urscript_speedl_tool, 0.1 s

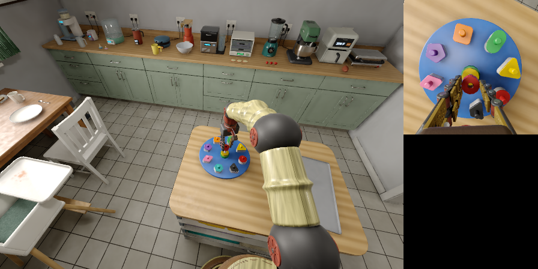R 151 797 609, 0 100 0, 97 0 25, 38. Base. Camera 915, 0 75 66, 100 0 0

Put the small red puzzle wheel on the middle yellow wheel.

speedl(in_tool([-0.003, 0.004, -0.001, 0.00, 0.00, 0.00]), a=5)
rq_move(197)
set_base([0.000, 0.000, 0.00])
